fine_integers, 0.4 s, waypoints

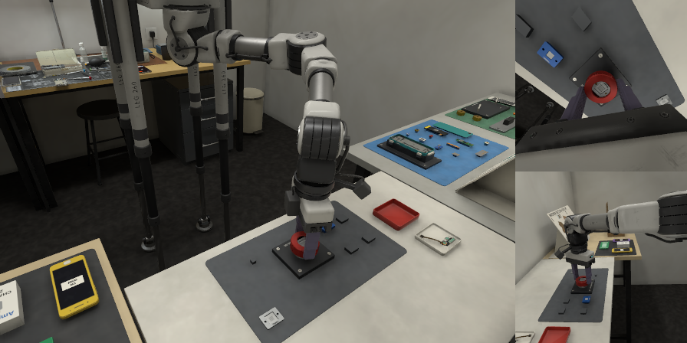R 847 -18 41, 0 1 -100, 91 -41 0, 55. Camera 1180 -348 487, -71 46 -54, 52 85 4
84743,-1774,4126,-26302,-17076,-145,5506

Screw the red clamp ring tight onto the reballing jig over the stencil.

84747,-1769,4019,-31060,-3845,15,4517
